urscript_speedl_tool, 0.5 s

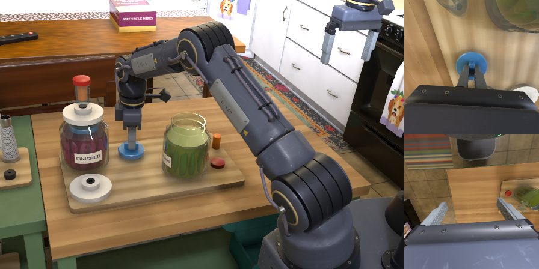R 378 368 1026, 0 100 0, -93 0 -38, 110. L -135 683 1068, 0 100 -1, 13 -1 -99, 11. Base. Camera 736, 5 51 86, 100 -9 0

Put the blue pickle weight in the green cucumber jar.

speedl(in_tool([-0.001, 0.000, 0.000, 0.00, 0.00, 0.00]), a=5) # right
rq_move(0) # right
speedl(in_tool([0.033, 0.020, -0.184, 0.00, 0.00, 0.00]), a=5) # left
rq_move(255) # left
set_base([0.000, 0.000, 0.000])
